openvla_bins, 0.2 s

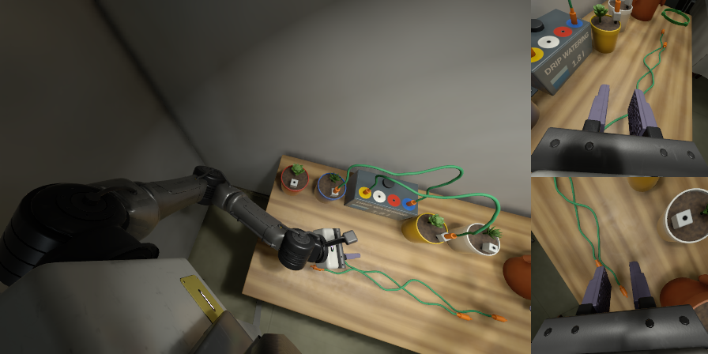R 645 302 467, -36 8 93, 59 -75 29, 28. L 232 194 549, 92 12 37, 3 93 -36, 28. Head 45 69. Camera 730, 0 -36 -93

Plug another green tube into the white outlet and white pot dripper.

143 151 134 112 146 106 68 115 150 131 130 104 163 69 128 128
